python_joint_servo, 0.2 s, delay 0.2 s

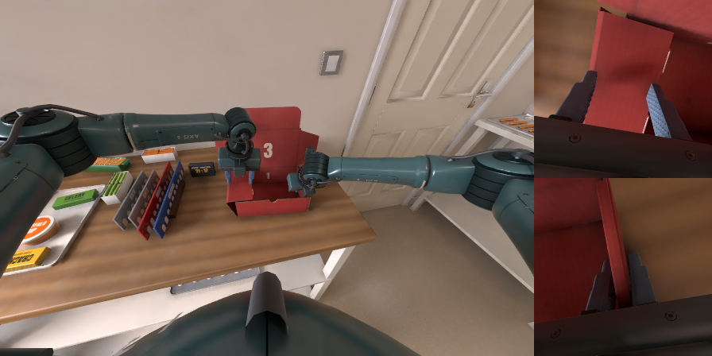R joints 84 32 -102 98 -129 66 -109, 557 -119 25, 52 0 -86, 11 -99 6, 15. L joints 94 21 -99 88 -99 84 -107, 528 85 92, 20 11 -97, 10 -99 -9, 57. Torso joints 400. Base. Head 0 42. Camera 112 0 474, 74 0 -67, 0 -100 0
right.servo_j([1.460, 0.567, -1.782, 1.712, -2.252, 1.150, -1.911])
right.gripper.move(0.015)
left.servo_j([1.644, 0.374, -1.736, 1.529, -1.731, 1.459, -1.874])
left.gripper.move(0.057)
torso.move(0.400)
base.move(0.000, 0.000, 0.000)
head.move(0.000, 0.734)

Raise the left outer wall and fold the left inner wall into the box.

right.servo_j([1.453, 0.566, -1.785, 1.708, -2.262, 1.142, -1.906])
left.servo_j([1.631, 0.403, -1.717, 1.499, -1.678, 1.462, -1.932])
left.gripper.move(0.077)
